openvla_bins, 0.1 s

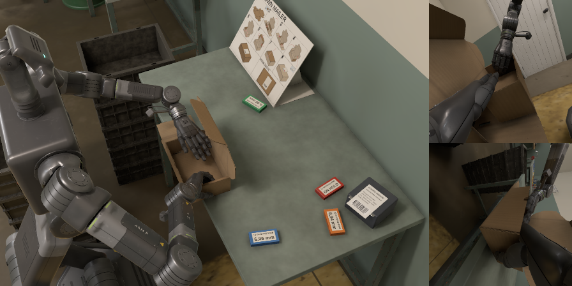R -18 172 1686, 68 33 66, -34 -65 68, 7, tips 15 42 124, 21 66 124, 4 63 124, -12 64 121, -27 66 109. L -97 40 1830, 11 90 42, -53 -30 79, 26, tips 50 -106 75, 27 -144 96, 4 -148 108, -17 -144 98, -40 -123 82. Base. Camera 1415, -3 -65 -76

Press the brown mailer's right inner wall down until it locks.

128 130 132 131 130 122 0 128 128 128 128 128 128 128 128 128 128 128 128 128 128 128 128 128 128 128 128 128 71 128 128 128 128 128 128 128 128 128 128 128 128 128 128 128 128 128 128
